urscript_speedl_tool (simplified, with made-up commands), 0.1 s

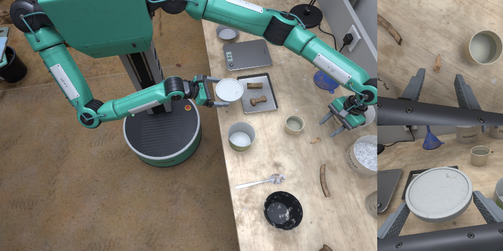R 48 874 569, 87 47 17, 19 -1 -98, 108. L 440 914 408, -31 94 -15, -42 1 91, 50. Camera 1010, -9 90 44, 99 10 0

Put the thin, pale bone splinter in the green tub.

right: speedl(in_tool([0.004, -0.010, -0.005, 0.00, 0.00, 0.00]), a=5)
right: rq_move(23)
left: speedl(in_tool([-0.010, -0.004, 0.001, -0.03, -0.03, 0.00]), a=5)
left: rq_move(139)
